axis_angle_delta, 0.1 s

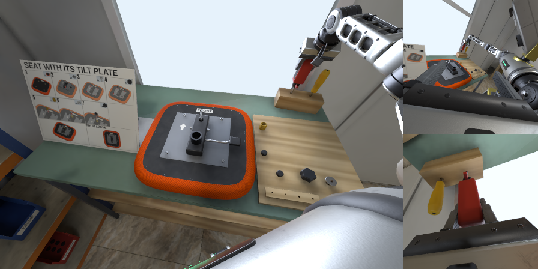R 542 -652 197, 38 -28 -88, 60 80 0, 42. L 277 279 416, 21 -98 -7, -96 -22 18, 110. Base. Head -21 50. Camera 112 -29 513, 60 -23 -77, -36 -93 0

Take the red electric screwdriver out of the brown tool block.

right position: -0.1 0.0 3.7; rotation: -0.48 -0.87 0.04 0.2; gripper: 0.1
left position: -0.1 0.1 0.0
base: 0.0 0.0 0.0
